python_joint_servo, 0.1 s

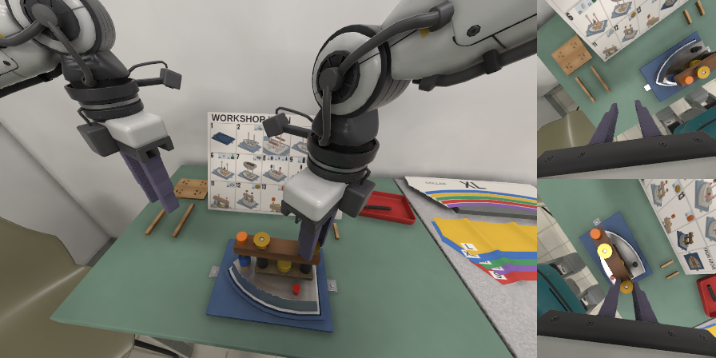R joints 164 -2 -141 113 -11 54 173, 332 -43 160, 0 0 -100, 79 -62 0, 27. L joints 112 56 -83 115 -68 107 -141, 370 242 198, 0 1 -100, -41 -91 0, 40. Torso joints 264. Base. Camera 154 12 444, 77 9 -63, 12 -99 0
right.servo_j([2.861, -0.029, -2.462, 1.978, -0.189, 0.934, 3.016])
right.gripper.move(0.027)
left.servo_j([1.947, 0.970, -1.443, 2.003, -1.180, 1.876, -2.462])
left.gripper.move(0.040)
torso.move(0.264)
base.move(0.000, 0.000, 0.000)

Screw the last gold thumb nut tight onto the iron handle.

right.servo_j([2.863, -0.030, -2.460, 1.979, -0.185, 0.933, 3.019])
right.gripper.move(0.042)
left.servo_j([1.947, 0.973, -1.442, 2.005, -1.179, 1.875, -2.463])
